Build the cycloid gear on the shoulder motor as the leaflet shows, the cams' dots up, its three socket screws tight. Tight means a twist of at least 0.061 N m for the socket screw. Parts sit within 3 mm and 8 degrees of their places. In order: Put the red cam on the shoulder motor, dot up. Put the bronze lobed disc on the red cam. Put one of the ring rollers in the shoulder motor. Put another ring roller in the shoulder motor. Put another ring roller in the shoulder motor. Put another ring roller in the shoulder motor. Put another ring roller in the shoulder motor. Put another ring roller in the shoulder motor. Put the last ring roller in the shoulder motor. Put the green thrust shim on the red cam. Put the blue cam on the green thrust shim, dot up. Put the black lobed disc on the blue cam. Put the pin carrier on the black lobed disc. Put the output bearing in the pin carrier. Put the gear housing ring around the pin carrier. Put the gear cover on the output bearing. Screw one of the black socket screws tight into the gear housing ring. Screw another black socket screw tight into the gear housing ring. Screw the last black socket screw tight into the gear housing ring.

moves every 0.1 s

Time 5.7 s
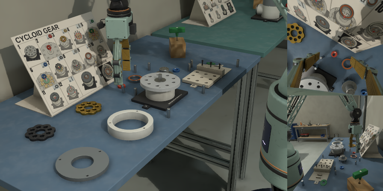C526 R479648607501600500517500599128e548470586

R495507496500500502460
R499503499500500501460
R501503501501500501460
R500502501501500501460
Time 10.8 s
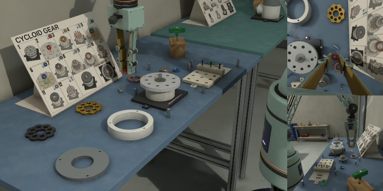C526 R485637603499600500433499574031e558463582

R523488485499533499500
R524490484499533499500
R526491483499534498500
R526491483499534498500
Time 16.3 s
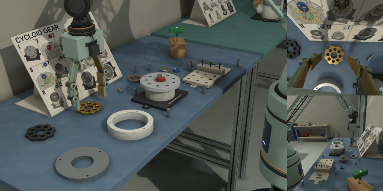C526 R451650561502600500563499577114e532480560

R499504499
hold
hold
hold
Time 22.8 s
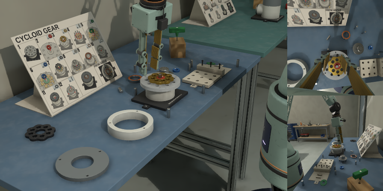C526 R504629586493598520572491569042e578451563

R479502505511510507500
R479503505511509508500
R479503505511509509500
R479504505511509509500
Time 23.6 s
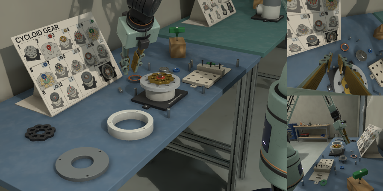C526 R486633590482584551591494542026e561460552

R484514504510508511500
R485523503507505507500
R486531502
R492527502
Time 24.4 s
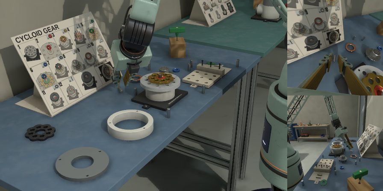C526 R479647592478576561594500534026e541473546

hold
R500509501500499500500
R499517501
R499519501500499500500
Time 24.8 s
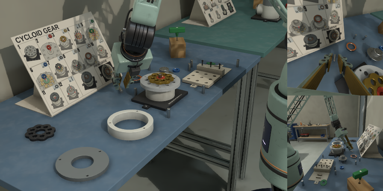C526 R479651592478576560594500535026e538476546

R500513500500499500474
R500507500
hold
hold
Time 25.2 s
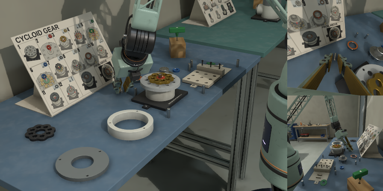C526 R479654592477576560593500536017e535478546

hold
hold
R500501500
R501492500
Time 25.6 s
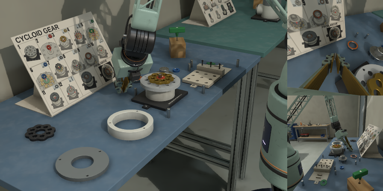C526 R479654592477576560593500536010e535478546

R503481501499500499500
R507473501495500496500
R510471502492499493500
R509476501490498491500
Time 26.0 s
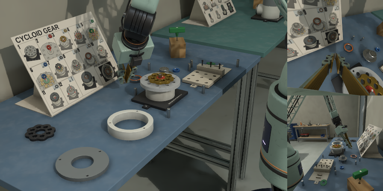C526 R482643593481582554593496538011e547468550

R507486501489498490500
R504493501489498489500
R504494500489498490500
R504494500488498491500
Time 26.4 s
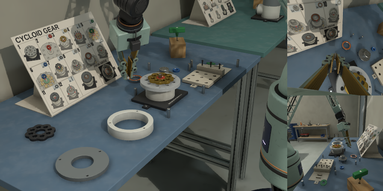C526 R485639593492591540590489542010e555463558

R505494500488498490500
R506494501487498490500
R506494500486497490500
R506494501486497490500
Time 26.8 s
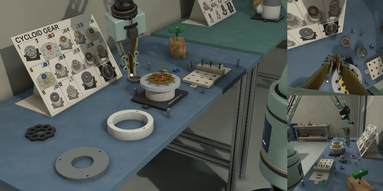C526 R487636593505597523586484548010e557462566

R507494500486497489500
R510492501483496487500
R511491501479496486500
R513490501475496484500
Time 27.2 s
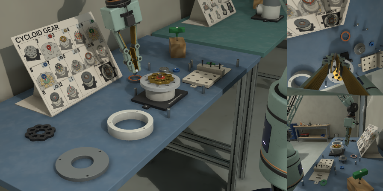C526 R492632594522597498580483558010e554464575

R515489501471495482500
R516489501468494481500
R514491501467495482500
R512494501470496484500
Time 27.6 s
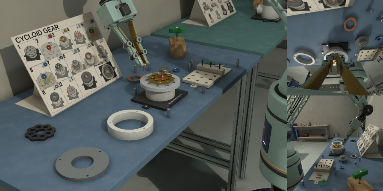C526 R498627594546580462571493570010e542476594

R510497501474497486500
R508502500481498490500
R507509500490499494500
R506510500
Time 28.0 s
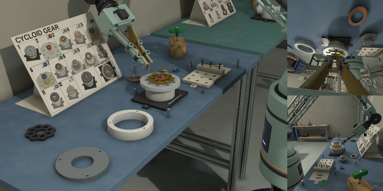C526 R502629594556564447569500572010e531490606

R503506500
hold
hold
R500504500
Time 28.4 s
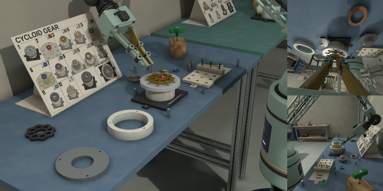C526 R502630594556564447569500573010e531491606

R500509500
R499512500
R500512500
R500510500
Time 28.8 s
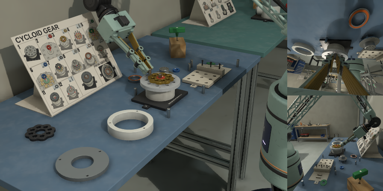C526 R502635594556564447569500573010e528494607

R500508501
hold
hold
R500494500
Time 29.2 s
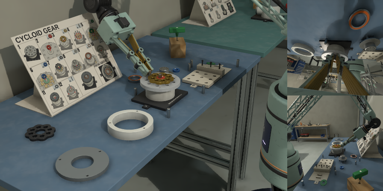C526 R502636594556564447569500572010e528495607

R500487500
R500483500
R500485500
R500491500
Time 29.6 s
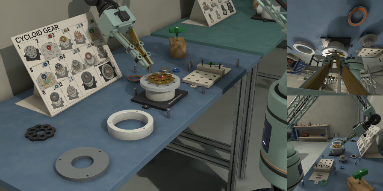C526 R502629594555565448569500572010e531491606

hold
hold
R500500500
R500500500
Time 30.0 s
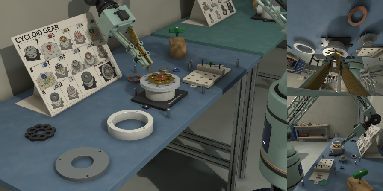C526 R502629594556564447569500573010e531491606

R500502500
R500505500
R500506500
R500506500
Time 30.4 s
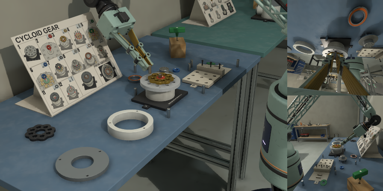C526 R502631594556564447569500573010e530492606

R500505500
R500505500
R500506500
R500506500
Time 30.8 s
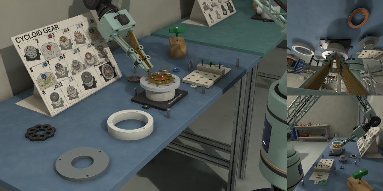C526 R502634594556564447569500573010e529493607

R500505500
R500505501
R500506501
R500505500
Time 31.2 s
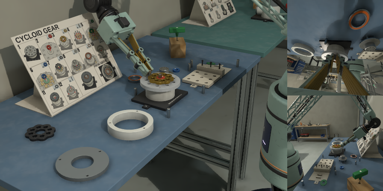C526 R502636594556564447569500572010e528495607

hold
R500500500
hold
hold
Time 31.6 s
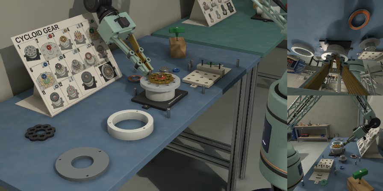C526 R502636594555564447569500572010e528494607

hold
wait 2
R500493501
R500486501
R500483500
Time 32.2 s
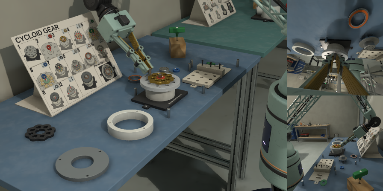C526 R502633594555564447569500572010e529493607

R500486500
R500492500
hold
hold
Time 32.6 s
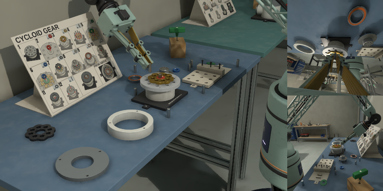C526 R502629594555565447569500573010e531490606

hold
R500504499
R501508499
R501512499500499500500
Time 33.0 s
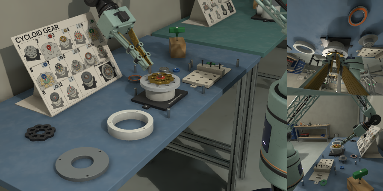C526 R502631594556564447569500573010e530492606

R500513500
R500511500
R500508500
R500504500
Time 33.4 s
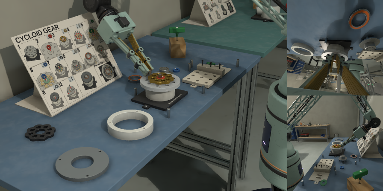C526 R502636594556564448568500573010e528494607

hold
hold
R500501500500500500510
R500501500500500500508
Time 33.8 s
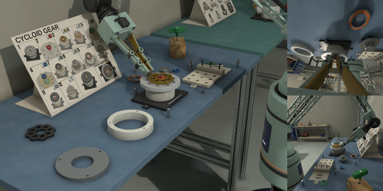C526 R502636594556564448568500573010e528494607

hold
hold
R500501500
hold
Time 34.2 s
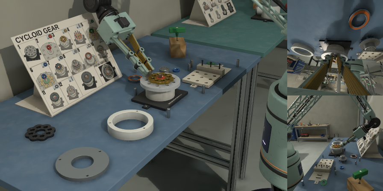C526 R502636594556564448568500573018e528494607

R500496499
R501486498
R504478492503500502511
R508476481506500507500
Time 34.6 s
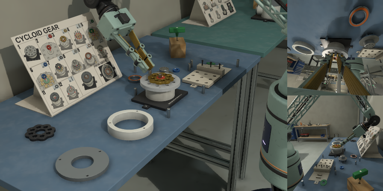C526 R503631593555566449568500573019e531490604

R511479470509500510500
R513490464512500513500
R514503461514500514500
R516508459515500515500
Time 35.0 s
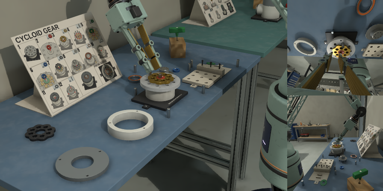C526 R509627578542582461568500573030e548470587

R516509458515500516500
R517508457514500517500
R515508460513500516500
R513507466512501514500
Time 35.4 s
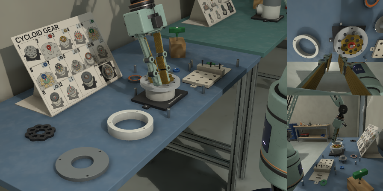C526 R516631559522596481568499573030e567456567

R512507469510501512500
R512509470509500512500
R511515472509500511500
R509519476507500509500
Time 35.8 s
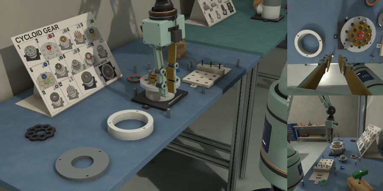C526 R521636546504600497569499573030e578451553

R505519485503500505500
R503514494
R500507499
hold
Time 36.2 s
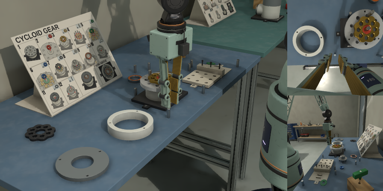C526 R522642542500600501569500573030e575453549

hold
R499509502
R497518502
R497520501
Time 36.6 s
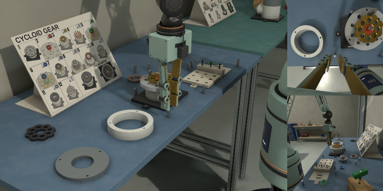C526 R522646542500600500569500573030e571455549

R500514501500500500470
R500507501
R500502500
hold
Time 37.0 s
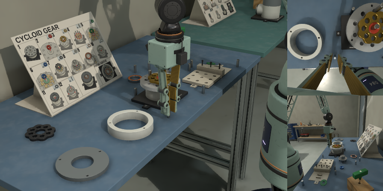C526 R522650543500600500569500573018e566457549

hold
hold
R500498500
R499490501
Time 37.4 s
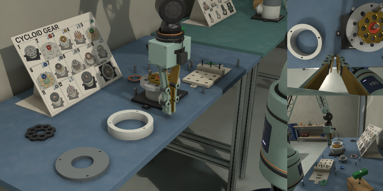C526 R522650543500600500569500573010e567457549

R498479504
R496466513
R492459524
R488462537
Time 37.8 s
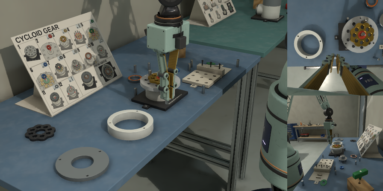C526 R520636548499600499568501573010e580450554

R485469545
R485476544
R488483536
R492495523
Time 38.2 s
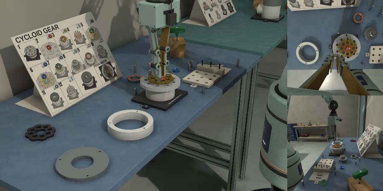C526 R514625566500600497569502573010e587448563

R496506512
R498512504
R500513501
R501513500
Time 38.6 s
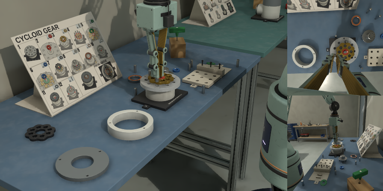C526 R512629569500600500569500573010e582449563

R500514500
R500513499
R500510500
hold
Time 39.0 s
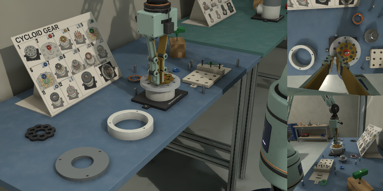C526 R513634569500600500569500573010e578451564

R500502500
R500501500
hold
R500501500500500500510
